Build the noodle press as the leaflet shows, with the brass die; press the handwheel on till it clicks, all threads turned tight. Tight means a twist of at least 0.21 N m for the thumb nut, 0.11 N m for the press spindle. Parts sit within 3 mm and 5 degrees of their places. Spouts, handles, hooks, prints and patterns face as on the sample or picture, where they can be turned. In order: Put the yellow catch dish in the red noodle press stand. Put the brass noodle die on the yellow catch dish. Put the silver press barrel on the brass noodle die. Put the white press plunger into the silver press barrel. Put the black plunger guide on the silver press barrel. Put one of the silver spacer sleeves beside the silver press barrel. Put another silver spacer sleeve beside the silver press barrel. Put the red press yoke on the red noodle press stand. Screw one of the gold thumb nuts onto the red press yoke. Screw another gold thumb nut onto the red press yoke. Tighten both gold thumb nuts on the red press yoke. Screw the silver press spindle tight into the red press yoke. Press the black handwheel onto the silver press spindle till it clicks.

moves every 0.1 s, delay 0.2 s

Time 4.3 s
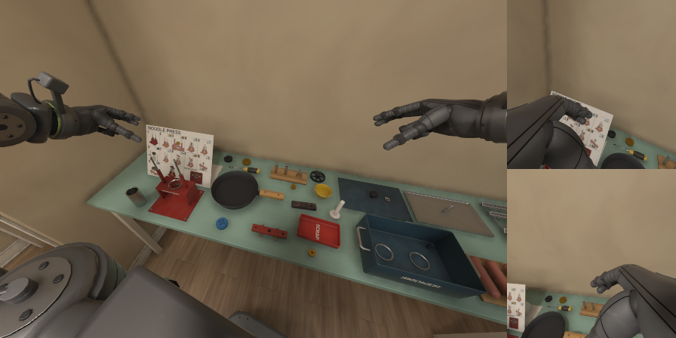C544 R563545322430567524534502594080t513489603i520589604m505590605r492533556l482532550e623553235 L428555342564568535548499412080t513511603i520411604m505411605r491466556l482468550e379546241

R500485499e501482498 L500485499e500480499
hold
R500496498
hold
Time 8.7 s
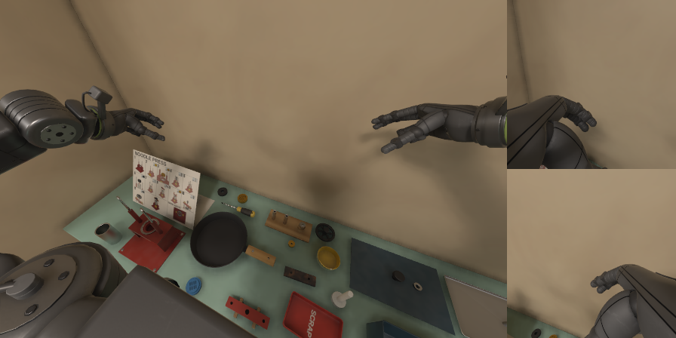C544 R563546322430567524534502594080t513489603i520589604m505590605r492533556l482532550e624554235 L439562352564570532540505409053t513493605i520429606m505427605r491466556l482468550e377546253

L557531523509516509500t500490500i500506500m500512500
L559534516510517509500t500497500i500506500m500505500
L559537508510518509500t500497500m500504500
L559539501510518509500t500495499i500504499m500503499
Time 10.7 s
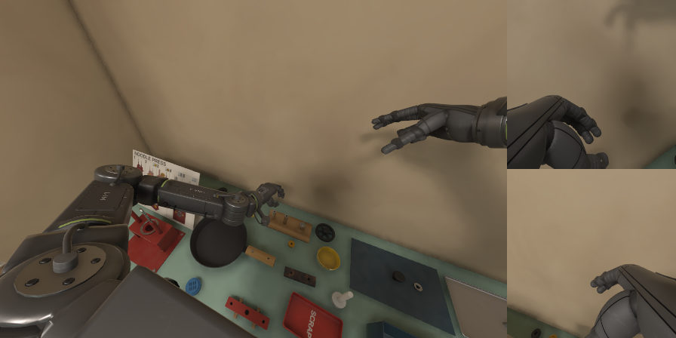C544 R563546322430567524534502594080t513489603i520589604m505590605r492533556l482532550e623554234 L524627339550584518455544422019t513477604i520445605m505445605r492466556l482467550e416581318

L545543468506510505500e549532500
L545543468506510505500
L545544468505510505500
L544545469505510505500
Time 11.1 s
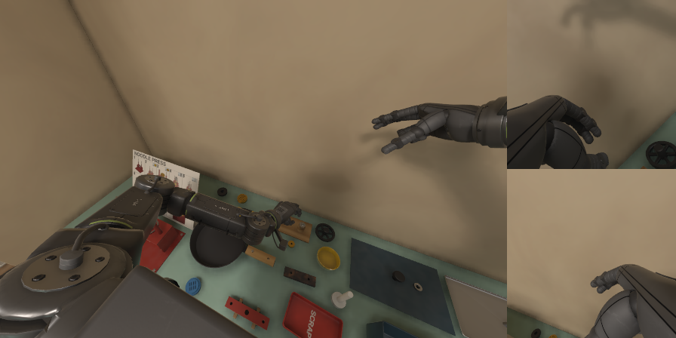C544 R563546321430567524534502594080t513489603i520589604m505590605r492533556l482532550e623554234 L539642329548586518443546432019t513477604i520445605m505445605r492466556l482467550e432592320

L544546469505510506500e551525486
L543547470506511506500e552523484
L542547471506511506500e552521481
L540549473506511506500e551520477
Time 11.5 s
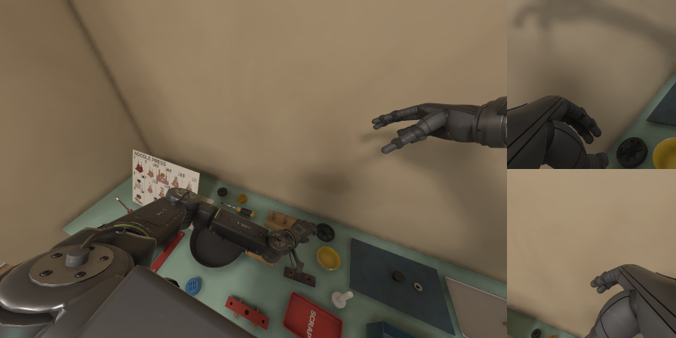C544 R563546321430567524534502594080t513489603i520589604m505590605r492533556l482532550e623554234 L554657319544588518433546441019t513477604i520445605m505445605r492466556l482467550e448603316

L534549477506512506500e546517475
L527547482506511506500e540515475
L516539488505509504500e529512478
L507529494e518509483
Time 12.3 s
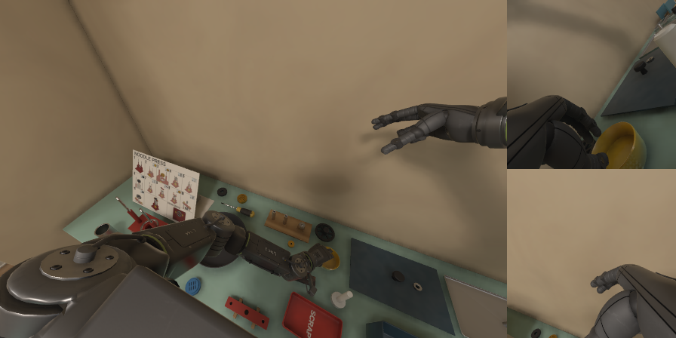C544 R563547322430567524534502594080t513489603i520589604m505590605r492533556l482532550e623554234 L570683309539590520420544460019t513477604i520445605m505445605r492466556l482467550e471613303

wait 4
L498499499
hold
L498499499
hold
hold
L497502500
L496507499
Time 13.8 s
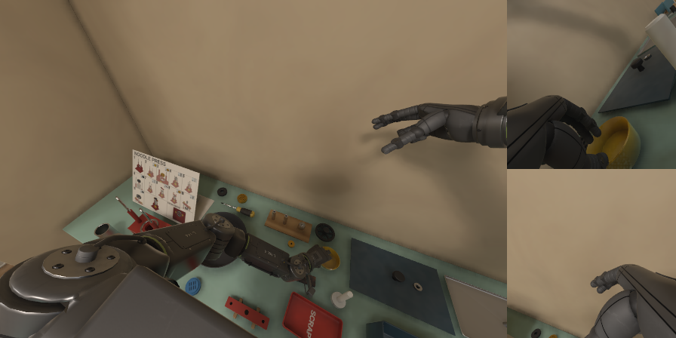C544 R563546321430567524534502594080t513489603i520589604m505590605r492533556l482532550e623554234 L569686308539590519419544460019t513477604i520445605m505445605r492466556l482467550e471614302

L498517499
L498514499
L499509500
hold
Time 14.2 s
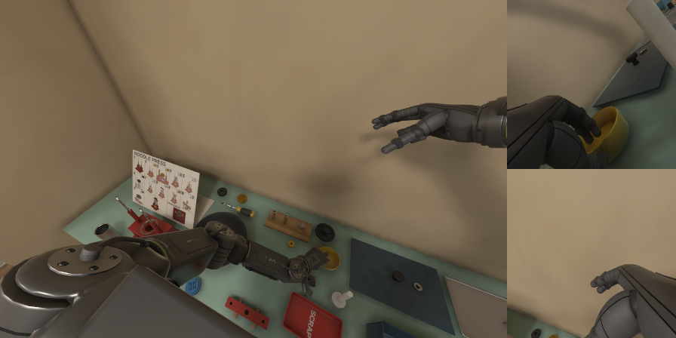C544 R563546322430567524534502594080t513489603i520589604m505590605r492533556l482532550e623554234 L568692308539590519419544460019t513477604i520445605m505445605r492466556l482467550e473616297

hold
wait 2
Lt500498500i500503500m500502500
Lt500496500i500505500m500504500
Lt500496500i500505500m500504500
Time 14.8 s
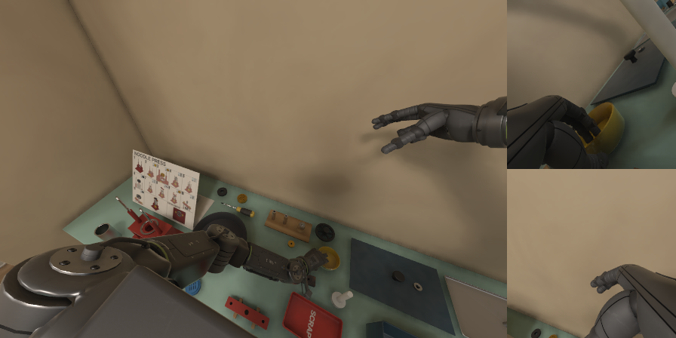C544 R563546322430567524534502594080t513489603i520589604m505590605r492533556l482532550e623554234 L568694308539590519419544460019t513477604i520445605m505445605r492466556l482467550e474617295

Lt500496500i500506500m500505500
Lt500497500i500506500m500504500
Lt500497500i500506499m500505500
Lt500497500i500506499m500505500
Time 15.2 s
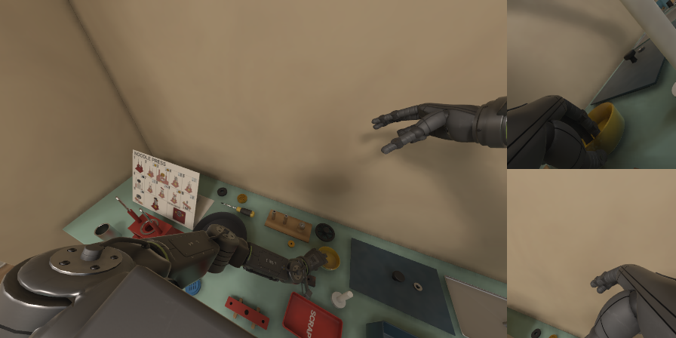C544 R563546322430567524534502594080t513489603i520589604m505590605r492533556l482532550e623554234 L568694308539590519419544460010t513472604i520451606m505449605r492466556l482467550e474617295

Lt500496500i500501499m500505500
Li500499500m500504500
Lt500498499i499502499m500501499
Lt500494498i499505499m500503498r500500498l500500499
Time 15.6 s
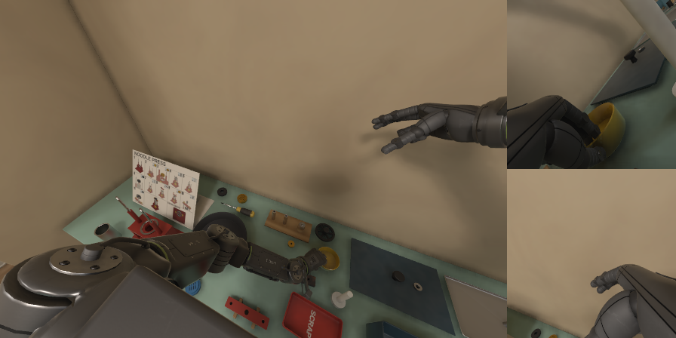C544 R563546322430567524534502594080t513489603i520589604m505590605r492533556l482532550e623554234 L569694308539590519419544460001t513469605i520455605m505455606r492466556l482467550e474617295

Lt501490496i499507498m499505497l501500498
Lt501489496r500500497
Lt501489496m499505497l501500498
Li498506498r500500498l501500498
Lr500500498
Lr500500498l500500498
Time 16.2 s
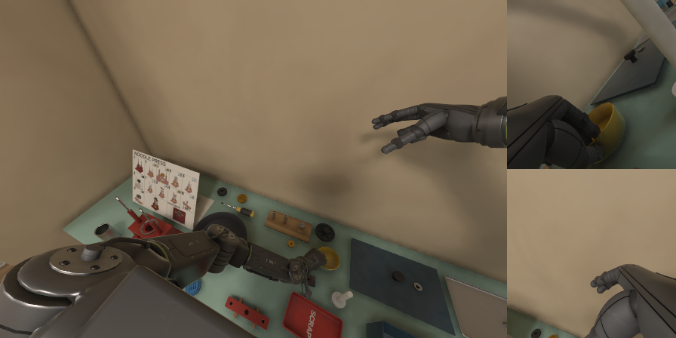C544 R563546322430567524534502594080t513489603i520589604m505590605r492533556l482532550e623554234 L568694308539590519419544460000t513468604i520457605m504456605r492466553l483467548e474617295

hold
Lr500500498l500500498
L498495500
L499489500
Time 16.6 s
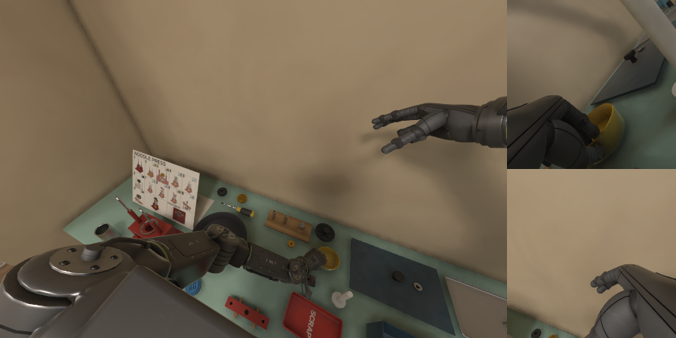C544 R563546322430567524534502594080t513489603i520589604m505590605r492533556l482532550e623554234 L568694308539590519419544460000t513468604i520457605m504456605r492467550l482467545e474617295

L498476501r500499498l500499499e491490518
L497461501e485484529
L494446504e480477538
L490437508e476471542
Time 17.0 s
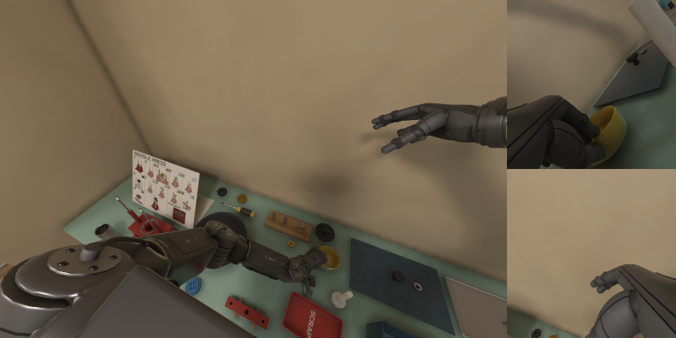C544 R563546322429567524534502594080t513489603i520589604m505590605r492533556l482532550e623554234 L568690309539590520420544460000t513468604i520456606m504456605r492466548l482467544e473616297

L486432513e475466542
L483431517e474462541
L480431519e473459538
L478432521e472457535
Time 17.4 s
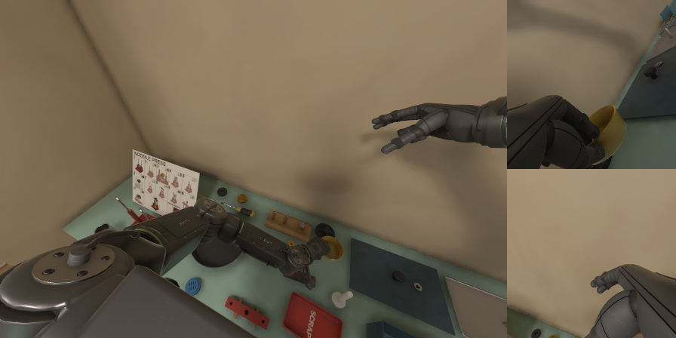C544 R563546321429567524534502594080t513489603i520589604m505590605r492533556l482532550e623554234 L566670312539590520420544460000t513468604i520456606m504456605r492466548l482466544e466608310

L476432522e471455531
L475433522e470454527
L474433523500499500500e470452524
L474433522500498500500e470452520
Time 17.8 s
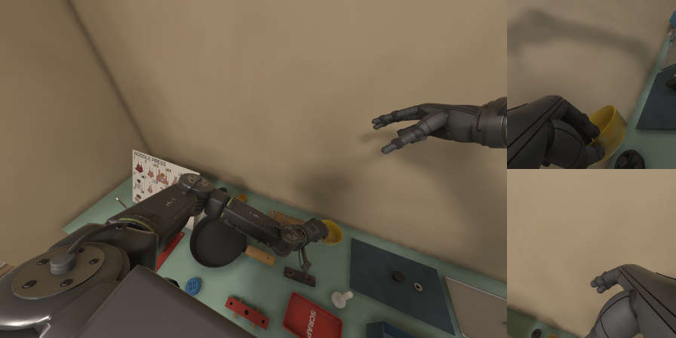C544 R563546321429567524534502594080t513489603i520589604m505590605r492533556l482532550e623554234 L559648318539590519419543460000t513468604i520456606m504456605r492466548l482466544e457595322

L473434523500497500500e470451516
L473434523500496499500e469451512
L473436523500496499500i498507497m500505498r500499499l500499499
L475439522500496499500
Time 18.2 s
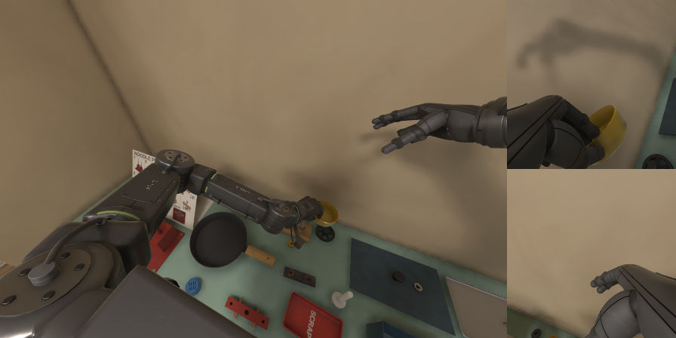C544 R563546321429567524534502594080t513489603i520589604m505590605r492533556l482532550e623554234 L551627326538590520420543458000t513468604i520456606m504456605r492466548l482466544e447579329

L478448520
L483460515500498500500
L489474509
hold
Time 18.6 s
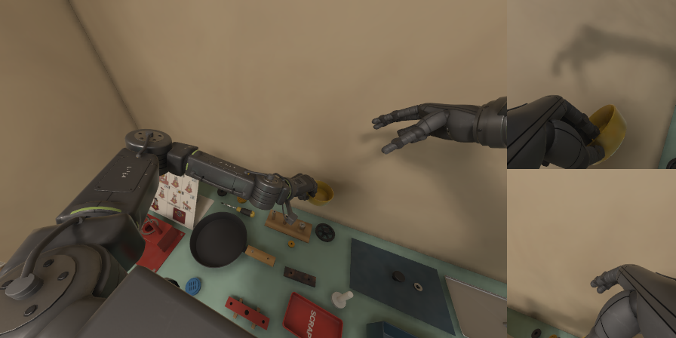C544 R563546321430567524534502594080t513489603i520589604m505590605r492533556l482532550e623554234 L543609333538590522422544455000t512468604i519457605m504456605r492465547l482465543e437565331

L498493502
hold
hold
hold
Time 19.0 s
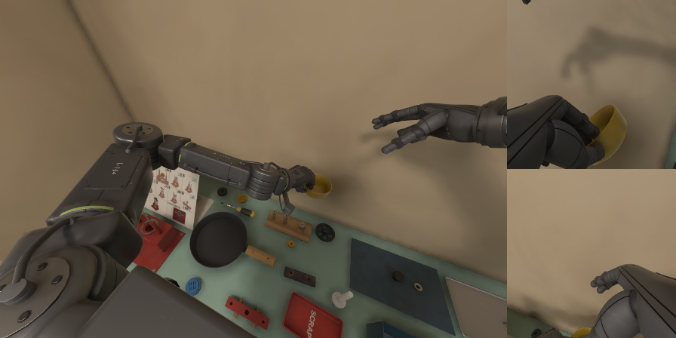C544 R563546321430567524534502594080t513489603i520589604m505590605r492533556l482532550e623554234 L541604335538590522422543454000t512468604i519457605m505456605r492465547l482465543e434561331

hold
B501504503
B503512508
B505522514
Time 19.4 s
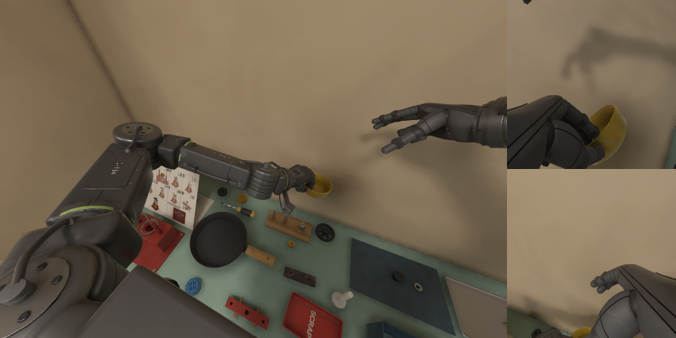C544 R563546321430567524534502594080t513489603i520589604m505590605r492533556l482532550e623554234 L541604335538590522422543454000t512468604i519457605m505456605r492465547l482465543e434560331

L494500502 B507530520
B509538525
B510545530
B511551534
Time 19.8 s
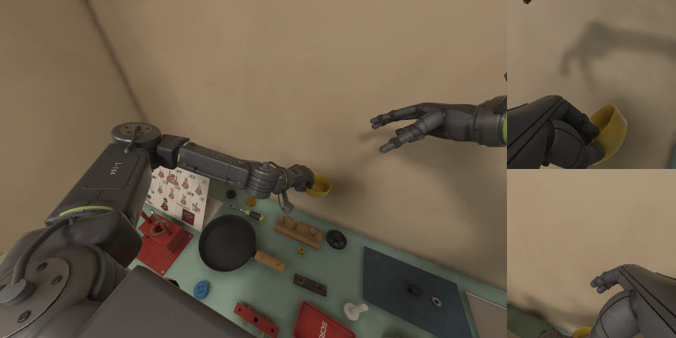C544 R562546322429567524534502594080t513489603i520589604m505590605r492533556l482532550e623554233 L540604336537590522422543454000t512468604i519457605m505456605r492465547l482465543e434560331

B512556537
B513560539
B514563542
B514564543
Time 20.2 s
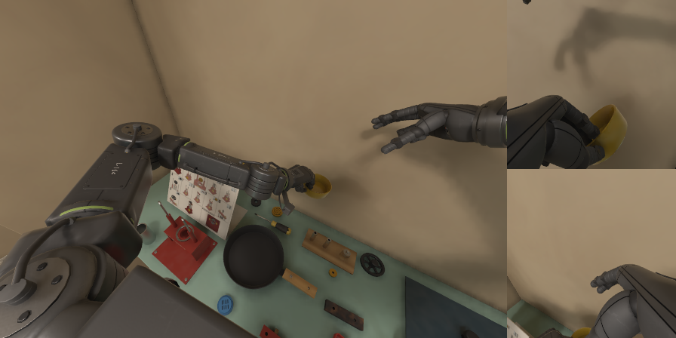C544 R562546321429567524534502594080t513489603i520589604m505590605r492533556l482532550e625554230 L541604335537590522422543454000t512468604i519457605m505456605r492465547l482465543e437560329

B514565543
L498499499 B513565543
B513563542
B512559540
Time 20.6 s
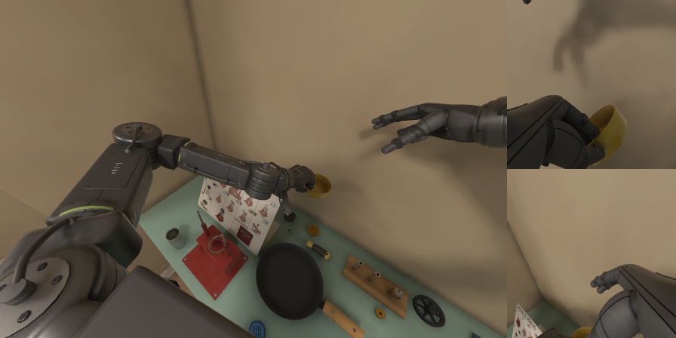C544 R563546321430567524534503594080t513489603i520589604m505590605r492533556l482532550e626554229 L541604335538590522422543454000t512468604i519457605m505456605r492465547l482465543e438560328

B512554536
L501499497501500500500 B511549533
B510543529
B508536524
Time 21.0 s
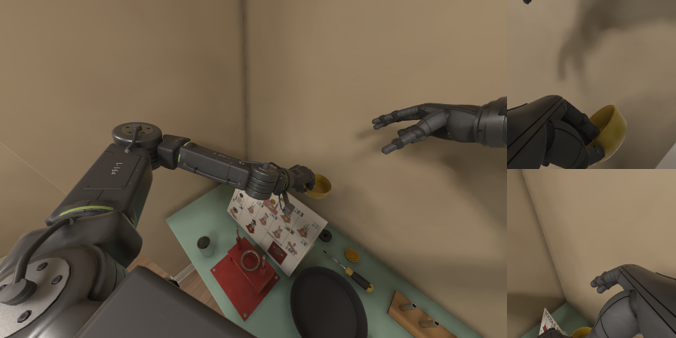C544 R563546321430567524534502594080t513489603i520589604m505590605r492533556l482532550e626554229 L541604335538590522423544454000t512468604i519457605m505456605r492465547l482465543e438560329

Lt501490497i499507497r499499500 B506527518
B505519513
B503511507
hold
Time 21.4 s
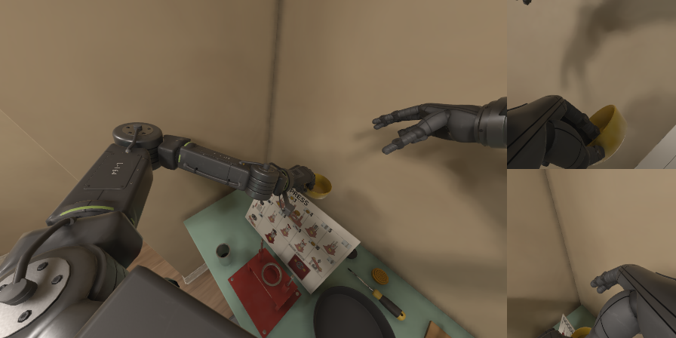C544 R563546321430567524534503594080t513489603i520589604m505590605r492533556l482532550e625554231 L542604334538590522423544454000t512468604i520457605m505456605r492464547l482465543e436560329

hold
hold
hold
hold
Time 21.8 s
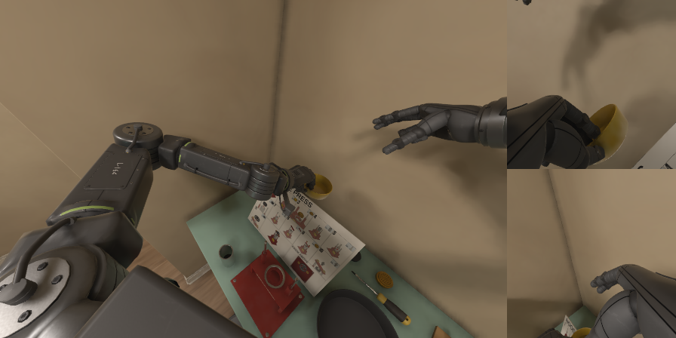C544 R563546321430567524534502594080t513489603i520589604m505590605r492533556l482532550e623554233 L541604335538590522422544455000t512468604i520457605m505456605r491464547l482465543e434561331

hold
hold
L500499499
hold
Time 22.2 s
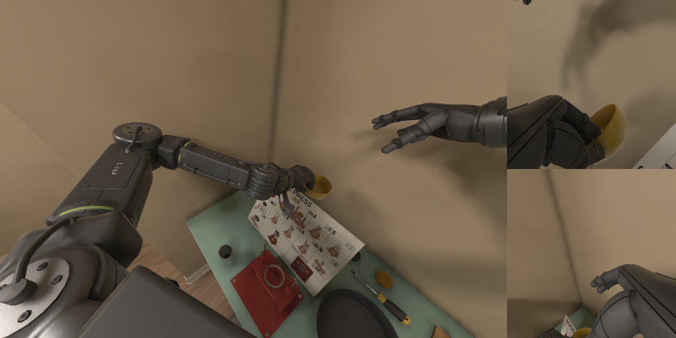C544 R563546321430567524534502594080t513489603i520589604m505590605r492533556l482532550e623554234 L541604335538590522422544454000t512468604i520457605m505456605r491464547l482465543e434561330

hold
hold
hold
L494501503
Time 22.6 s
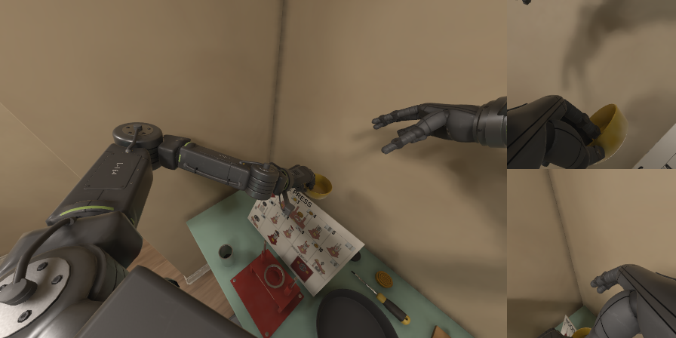C544 R563546321430567524534502594080t513489603i520589604m505590605r492533556l482532550e623554234 L541604335538590522422544455000t512468604i520457605m505456605r491464547l482465543e433561331

L488503509
L477507519500499500500t503490496
L465511527
L453516531500498500500
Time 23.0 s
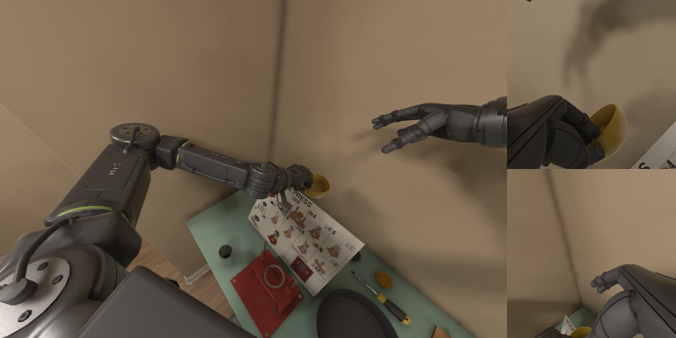C544 R563546321430567524534502594080t513489603i520589604m505590605r492533556l482532550e623554234 L539605337538590522422544454000t512468604i520457605m505456605r491464547l482465543e432561330

L445521529e453503478
L440526521500498500500e453505474
L438531510500498500500e453507470
L439533497500497500500
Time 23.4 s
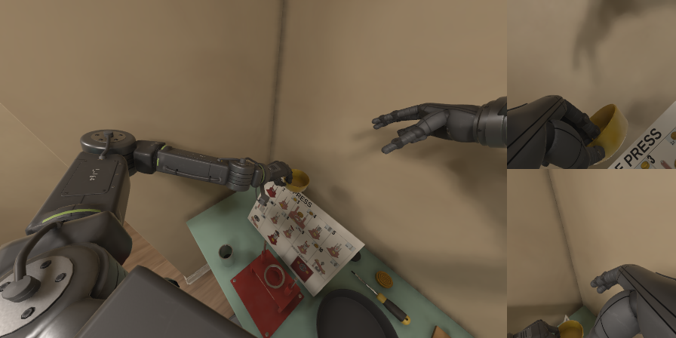C544 R563546321430567524534502594080t513489603i520589604m505590605r492533556l482532550e623554234 L525610347537590523423544453000t513468604i520457605m505456605r491464547l482465543e419562325

L441536485
L445537473500498500500
L449537466500498500500
L453537459500498500500
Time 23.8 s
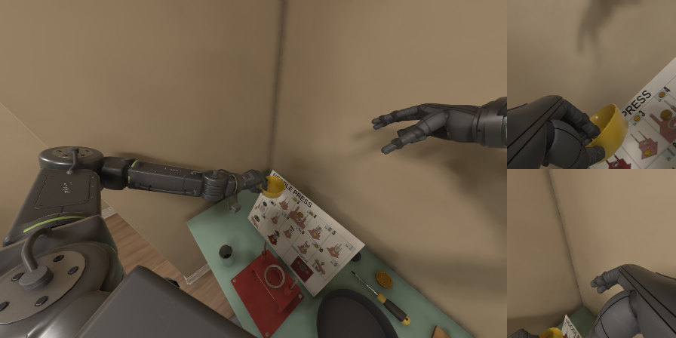C544 R563546321430567524534502594080t513489603i520589604m505590605r492533556l482532550e623554234 L506621346537590524425544451000t513468604i520457605m505456605r491464547l482465543e404565314

L457537454500498500500
L462537450
L466536447500499500500
L469535445500499500500t502490497i498507497m500506496
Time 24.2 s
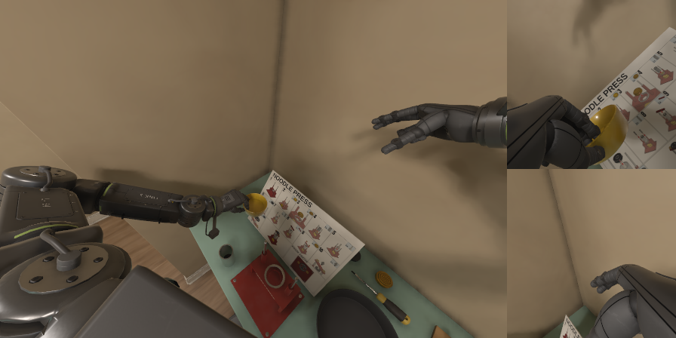C544 R563546322430567524534502594080t513489603i520589604m505590605r492533556l482532550e623554234 L490634334536590525426544449000t513468604i520457605m505456605r491464547l482465543e394568303

L473535443
L476535441e499512494
L480535439500500500500
L484534438
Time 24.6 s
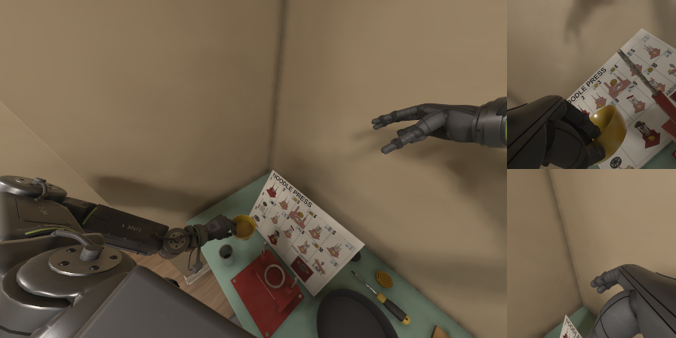C544 R563546322430567524534502594080t513489603i520589604m505590605r492533556l482532550e623554234 L480646316536590525427544448000t513469604i520457605m505456605r491464547l482465543e389569296

L488535437
L492536437500502500500
L497536437500503500500
L504537438500504500500m500505498
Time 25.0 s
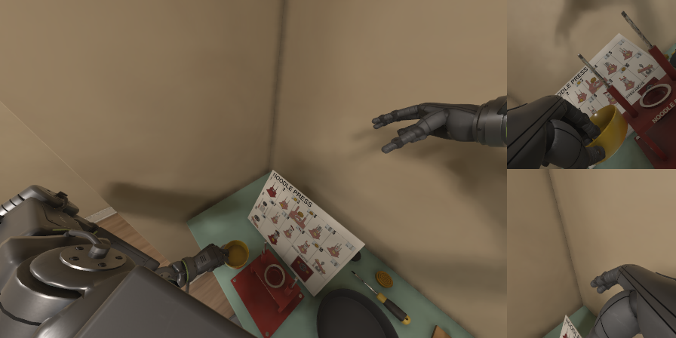C544 R563546322430567524534502594080t513489603i520589604m505590605r492533556l482532550e623554234 L475657297536590525427544448000t513469604i520457605m505456605r491464547l482465543e391576295

L512539442500505500500
L522543451500506501500e532552492
L530545463500508501500
L534543482500507501500
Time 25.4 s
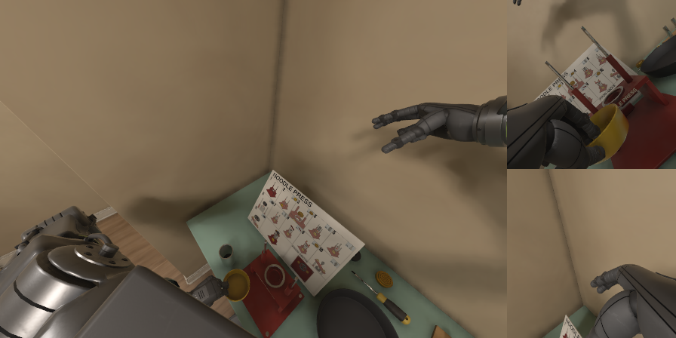C544 R563546322430567524534502594080t513489603i520589604m505590605r492533556l482532550e623554234 L477670278537590524425544451000t513469604i520457605m505456605r491464547l482465543e397591293

L532539498499506500500
L526530507
L518521510
L510512507
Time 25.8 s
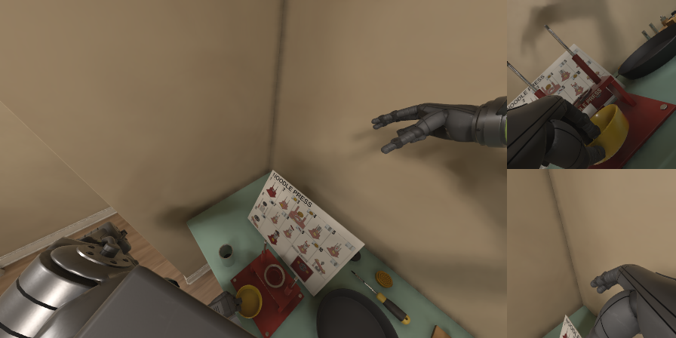C544 R563546322430567524534502594080t513489603i520589604m505590605r492533556l482532550e623554234 L487684272539590521421544457000t513469604i520457605m505456605r491464547l482465543e408606291

hold
hold
hold
hold
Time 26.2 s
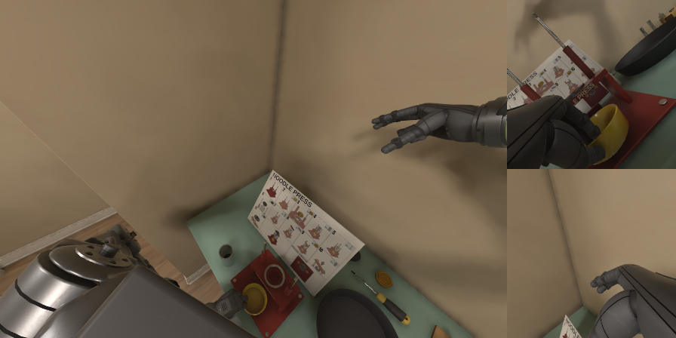C544 R563546322430567524534502594080t513489603i520589604m505590605r492533556l482532550e623554234 L490689274539590520421544457000t513469604i520457605m505456605r491464547l482465543e412609291

hold
hold
L500499499
hold
L500500499
L500500499
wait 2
L504500502
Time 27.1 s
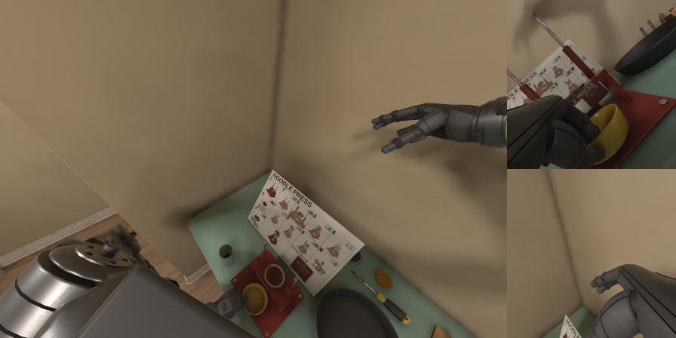C544 R563546322430567524534502594080t513489603i520589604m505590605r492533556l482532550e623554234 L491689274539590520421544457000t513469604i520457605m505456605r491464547l482465543e412609291

L508501507501501498500t503489496
L515502513501501496500
L521503518501501495500
L524505520501501495500
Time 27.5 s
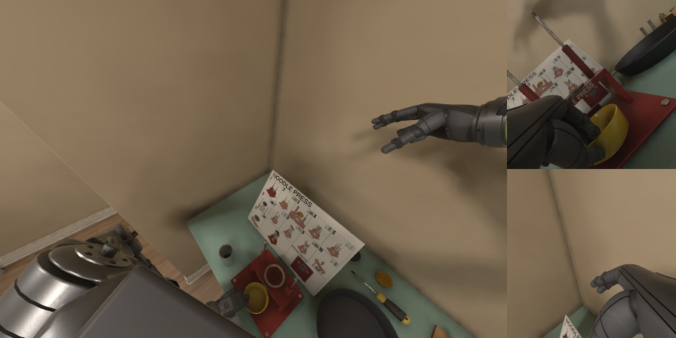C544 R563546322430567524534502594080t513489603i520589604m505590605r492533556l482532550e623554234 L492689275540589521421545458000t513468604i520457605m505456605r491464547l482465543e413610292

L524506520501501495500t503490497m499506496e519506509
L518507516501501496500
L512507510
L506505505
